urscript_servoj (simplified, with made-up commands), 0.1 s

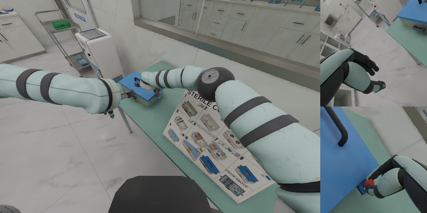R joints 104 8 -113 50 -125 74 -101, 637 17 103, 4 -5 -100, 91 -40 6, 4, tips 13 27 104, 13 51 106, 5 37 58. L joints 95 65 -79 139 129 -142 -163, 386 206 227, 0 0 -100, -64 -76 0, 24, tips 12 -21 105, 18 -57 105, 4 -57 105. Torso joints 241. Base. Head 0 44. Camera 142 2 580, 62 0 -78, 0 -100 0
right: servoj([1.8137, 0.1416, -1.9687, 0.8786, -2.1888, 1.2901, -1.7608])
right: rq_move(243)
right: set_thumb([0.013, 0.027, 0.104])
right: set_index([0.013, 0.051, 0.106])
right: set_middle([0.005, 0.037, 0.058])
left: servoj([1.6621, 1.1391, -1.3760, 2.4298, 2.2496, -2.4806, -2.8454])
left: rq_move(181)
left: set_thumb([0.012, -0.021, 0.105])
left: set_index([0.018, -0.057, 0.105])
left: set_middle([0.004, -0.057, 0.105])
set_torso([0.241])
set_base([0.000, 0.000, 0.0000])
set_head([0.0014, 0.7688])

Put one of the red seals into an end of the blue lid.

right: servoj([1.8103, 0.1400, -1.9698, 0.8771, -2.1902, 1.2880, -1.7583])
right: rq_move(255)
right: set_thumb([0.014, 0.031, 0.103])
right: set_index([0.014, 0.048, 0.105])
left: rq_move(182)
